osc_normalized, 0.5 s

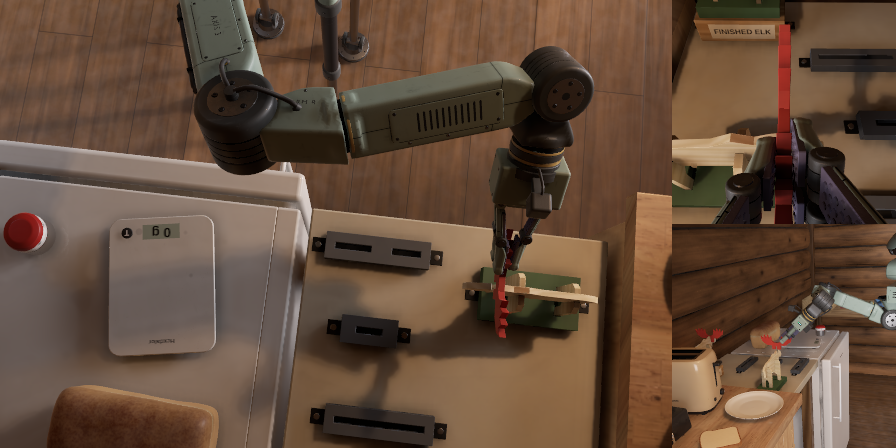R 553 528 192, 71 12 -69, 17 -99 0, 8. Base. Camera 722 345 1084, -16 -5 -99, -28 96 -1

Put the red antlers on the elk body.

[0.009, 0.003, -0.069, -0.013, -0.003, 0.013, 0.99, 0.000, 0.000, 0.000]
